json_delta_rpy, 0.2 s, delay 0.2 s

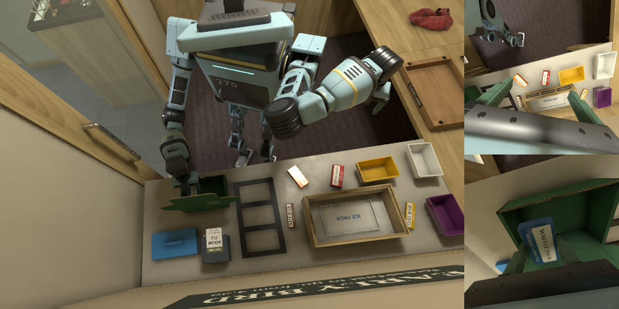R 542 -88 122, 22 12 -97, -46 89 0, 55. L 107 465 409, 0 0 -100, 0 100 0, 110. Base. Camera 689 319 1182, -32 -25 -91, -36 93 -13

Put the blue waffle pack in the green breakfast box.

{"right": {"position": {"x": 5.1, "y": 0.1, "z": -37.0}, "rotation": {"roll": 0.0, "pitch": 0.0, "yaw": 0.5}, "grip": 0.46}}
